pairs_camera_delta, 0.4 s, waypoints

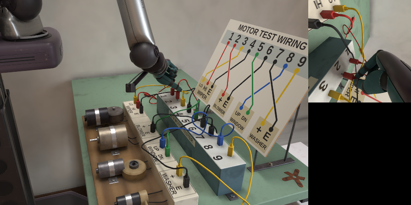R 80 -51 937, 73 52 45, -31 -34 89, 0, tips 15 40 125, 16 54 126, 6 43 70, -10 40 62, -21 39 56. Base. Camera 489, 0 -90 -43

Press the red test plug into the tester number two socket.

position x=+0 y=+9 z=+2 rotation rx=+0.0 ry=+0.0 rz=+0.1 thumb thumb_x=+2 thumb_y=+18 thumb_z=-6 index index_x=+3 index_y=-19 index_z=-7 middle middle_x=+0 middle_y=+0 middle_z=-5 ring ring_x=+0 ring_y=+0 ring_z=-4 little little_x=+0 little_y=+0 little_z=-3 | base forward=+0 left=+0 turn_left=+0.0
